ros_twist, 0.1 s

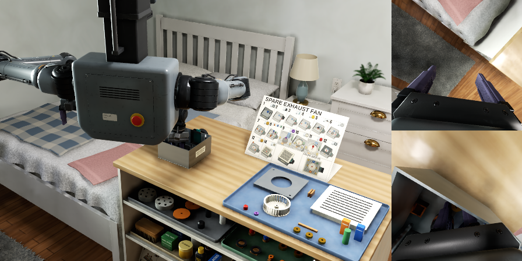R 410 -64 35, -3 2 -100, -39 92 3, 27. L 331 401 181, 1 0 -100, 0 -100 0, 94. Base. Camera -1273 -488 1004, 88 18 -44, 20 -98 2

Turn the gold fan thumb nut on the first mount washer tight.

right_twist: {linear: {x: 0.005, y: -0.002, z: 0.039}, angular: {x: 0.00, y: 0.00, z: 0.00}}
right_gripper: {position: 0.027}
left_twist: {linear: {x: 0.000, y: 0.000, z: 0.000}, angular: {x: 0.00, y: 0.00, z: 0.00}}
left_gripper: {position: 0.094}
cmd_vel: {linear: {x: 0.000, y: 0.000}, angular: {z: 0.00}}
